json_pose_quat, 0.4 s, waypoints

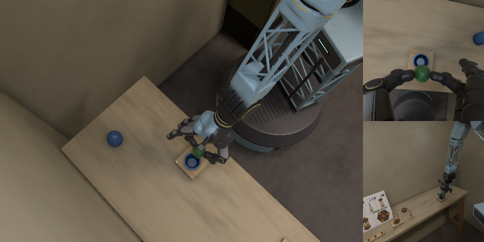R 623 257 945, 41 11 -91, 42 -90 8, 32, tips 0 -32 159, 30 94 176, 0 24 161, -30 94 176. Camera 756 431 1909, -12 -28 -95, -92 40 0
{"arm": {"position": [0.623, 0.257, 0.945], "rotation": [0.006, -0.952, -0.218, -0.216], "gripper": 0.032, "thumb": [0.000, -0.032, 0.159], "index": [0.030, 0.094, 0.176], "middle": [0.000, 0.024, 0.161], "ring": [-0.030, 0.094, 0.176]}}

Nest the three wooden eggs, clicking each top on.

{"arm": {"position": [0.623, 0.257, 0.943], "rotation": [0.008, -0.952, -0.218, -0.216], "gripper": 0.018, "thumb": [0.000, -0.025, 0.156], "middle": [0.000, 0.014, 0.157]}}
